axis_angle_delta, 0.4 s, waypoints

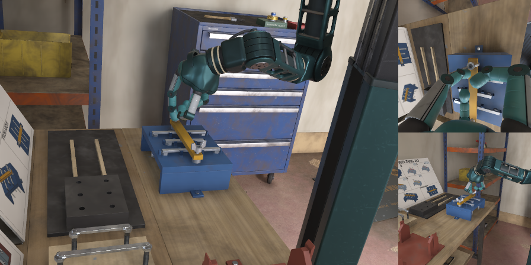R 345 134 104, 41 -6 -91, -90 13 -42, 13, tips 0 6 150, 17 10 112, -17 10 113. Base. Camera 213 987 442, 7 -91 -40, -98 -14 13

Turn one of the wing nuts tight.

position: 1.1 -2.2 -0.1; rotation: 0.00 -0.98 0.20 0.1; gripper: 1.0; thumb: 0.0 -0.6 0.2; index: 0.0 0.0 0.0; middle: 0.0 0.0 0.0
base: 0.0 0.0 0.0
